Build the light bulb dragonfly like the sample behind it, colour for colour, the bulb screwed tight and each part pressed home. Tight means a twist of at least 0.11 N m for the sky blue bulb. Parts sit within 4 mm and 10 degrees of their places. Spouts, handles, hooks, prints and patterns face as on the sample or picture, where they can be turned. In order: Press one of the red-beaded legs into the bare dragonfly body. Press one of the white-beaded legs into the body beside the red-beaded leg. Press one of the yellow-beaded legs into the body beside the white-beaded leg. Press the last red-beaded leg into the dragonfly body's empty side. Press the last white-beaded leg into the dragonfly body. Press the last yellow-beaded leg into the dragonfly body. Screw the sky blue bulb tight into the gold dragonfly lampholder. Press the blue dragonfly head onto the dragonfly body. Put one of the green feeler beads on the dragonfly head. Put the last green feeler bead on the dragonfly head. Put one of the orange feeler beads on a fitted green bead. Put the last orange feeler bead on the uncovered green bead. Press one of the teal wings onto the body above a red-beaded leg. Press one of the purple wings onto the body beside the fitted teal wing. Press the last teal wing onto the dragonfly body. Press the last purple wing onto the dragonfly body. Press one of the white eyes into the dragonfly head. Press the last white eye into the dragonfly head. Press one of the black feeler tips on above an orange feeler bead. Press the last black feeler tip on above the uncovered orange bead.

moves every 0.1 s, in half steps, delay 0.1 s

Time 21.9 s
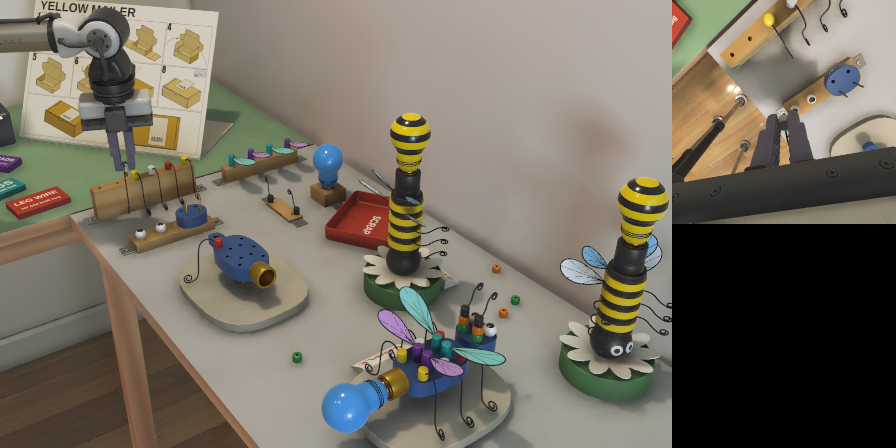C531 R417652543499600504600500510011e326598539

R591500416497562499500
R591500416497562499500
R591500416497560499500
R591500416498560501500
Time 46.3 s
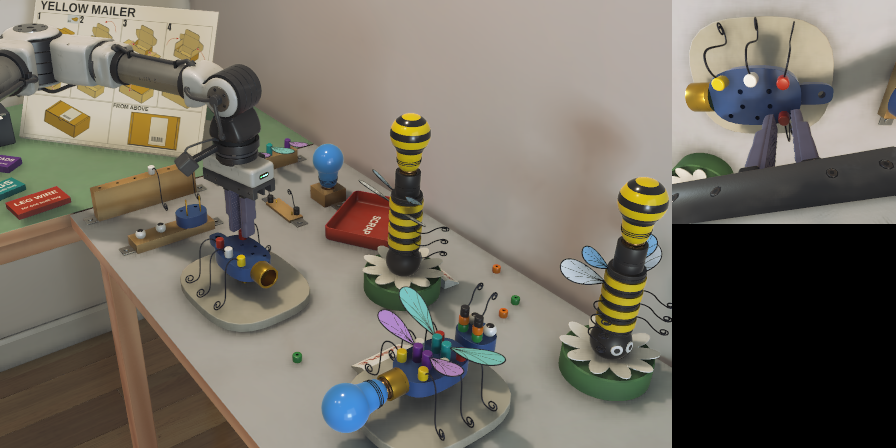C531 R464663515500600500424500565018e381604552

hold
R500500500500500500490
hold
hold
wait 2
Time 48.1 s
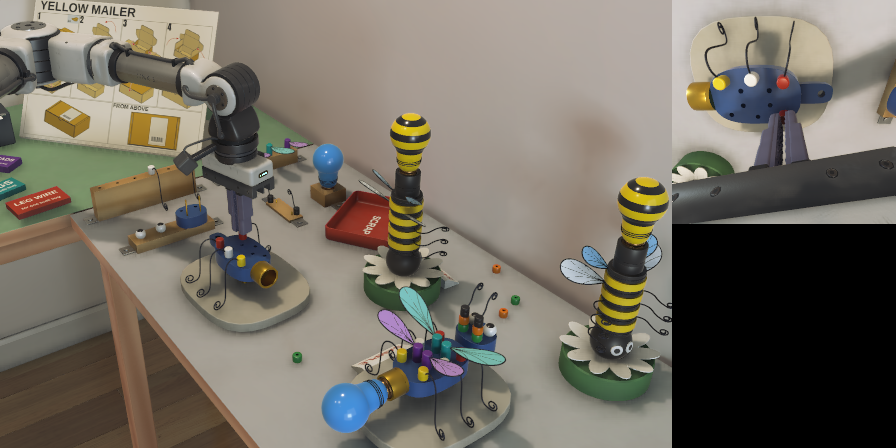C531 R464663515501600501424500565005e381604552

R500500500
R500494500
hold
hold
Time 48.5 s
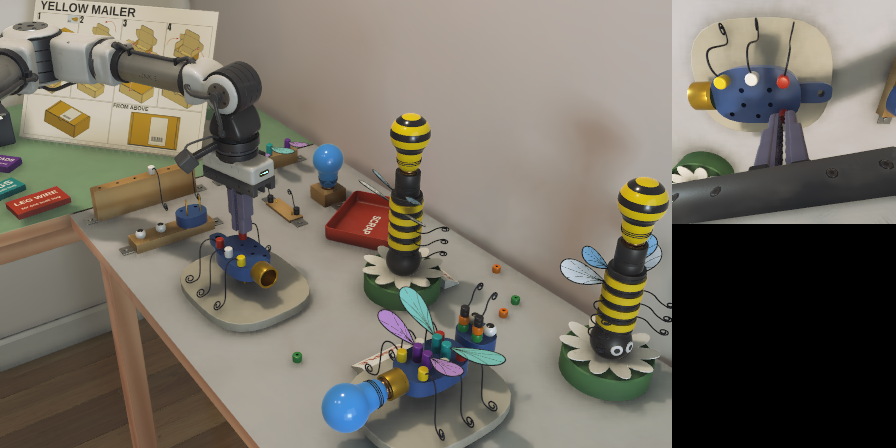C531 R464663515500600500424500565005e381604552

hold
hold
R495488504500504500500
R488478512498510501516
R475472532498526501500
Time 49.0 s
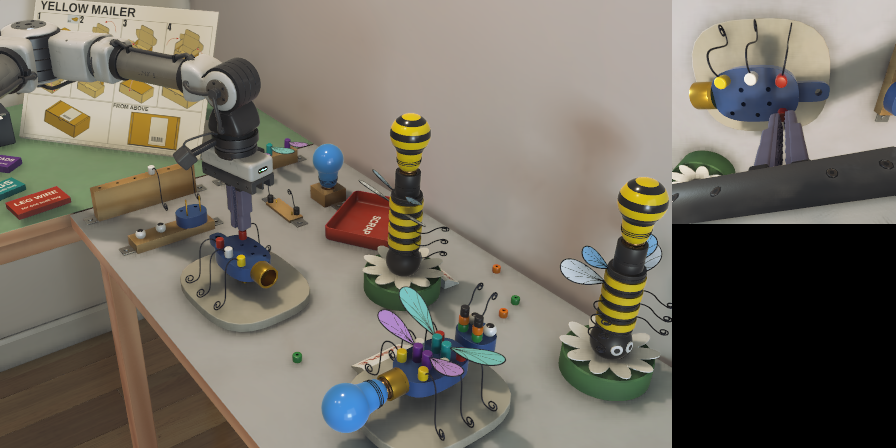C531 R463660516500600500426500567005e379603553

R460472552498542501500e444480502
R443482573500560500500e422484499
R432494585500570500500e412494495
R427500589500574500500e411502489
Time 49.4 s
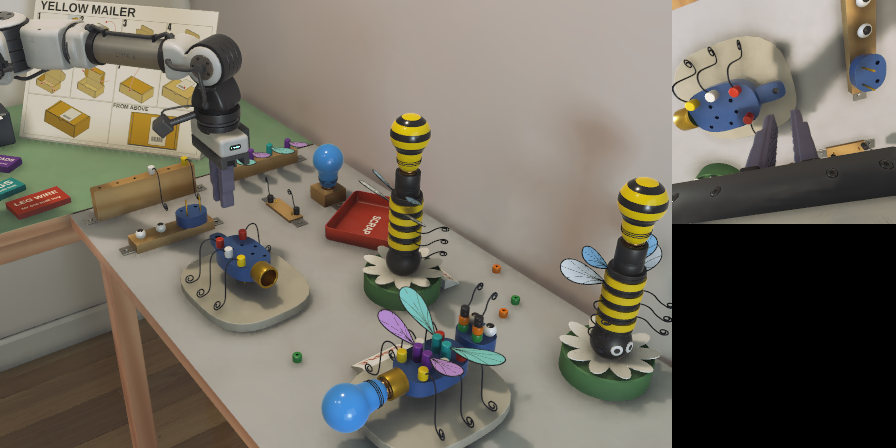C531 R452656530499600500458500591021e364600552

R428500591501576502500e416498486
R428500591501578502500e426498484
R428502591501578502500e432498483
R428502591501576502500e436498481
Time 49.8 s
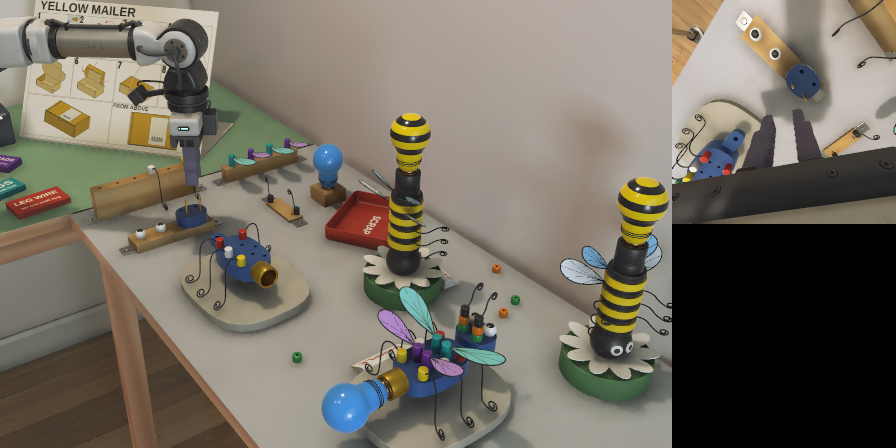C531 R437656550498600500511500599021e348600549

R428500591501576502500e442498481
R428500591503576501500e449498480
R431504589503574501500e453498480
R438518580503566501500e464502484
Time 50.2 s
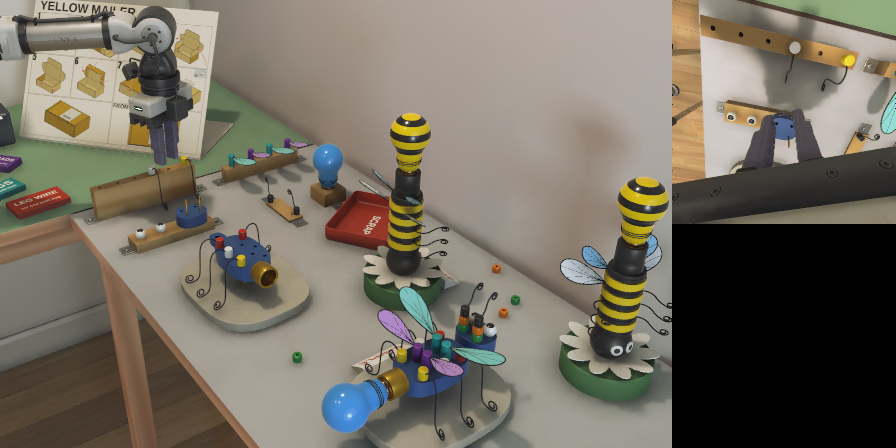C531 R423657569497600502561500579021e336600545

R451530565503556501500
R468534541503536501500
R484528523503520501500
R494518507
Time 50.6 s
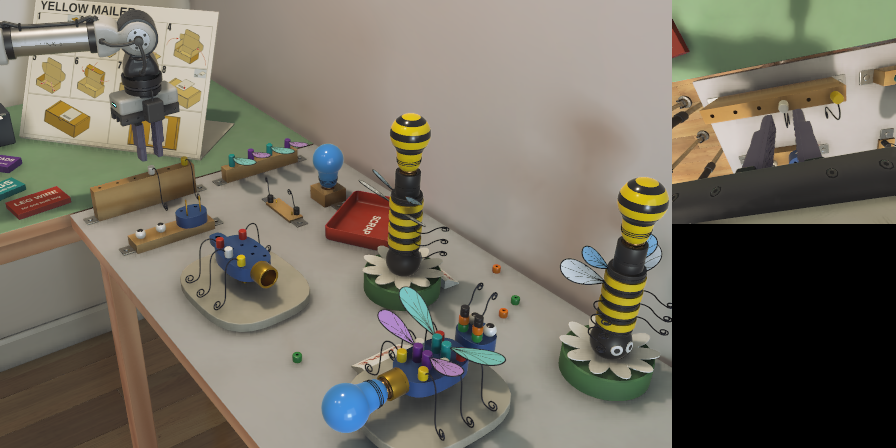C531 R415663579497600504581500559021e332603543

R499506503500502500500
hold
hold
R502506499
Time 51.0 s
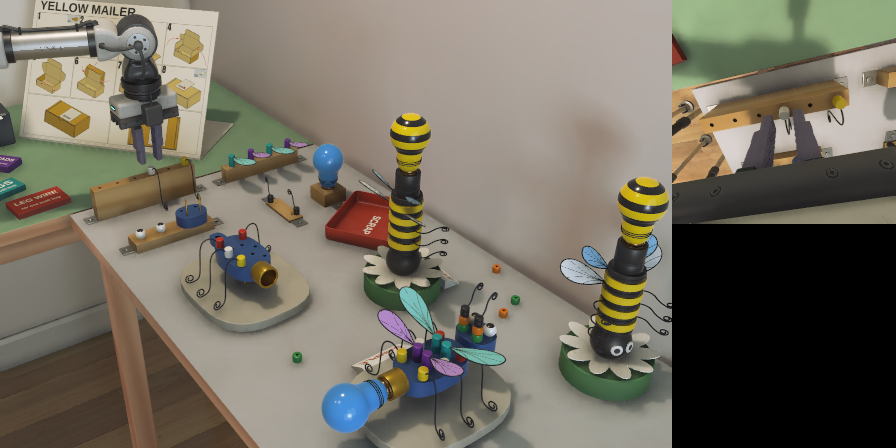C531 R415664579497600504581500558021e332603543

R502514499500502500500
R500522500
R500524500
R498522501
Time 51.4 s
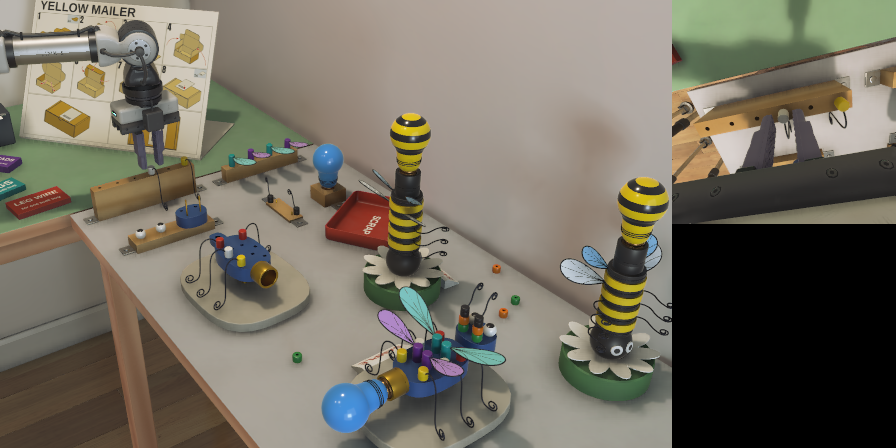C531 R415667579497600504582500557021e332605543

R498516501
R500508500
hold
hold
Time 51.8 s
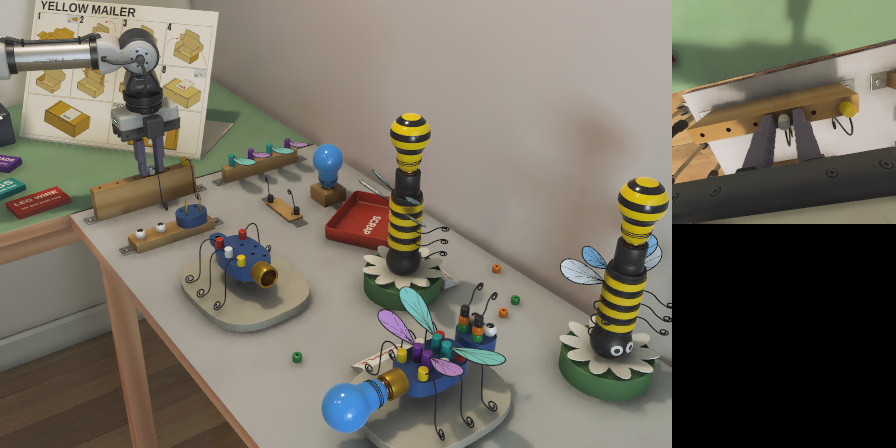C531 R415670579497600504582500557021e332606543

R500500500500500500479
hold
hold
hold
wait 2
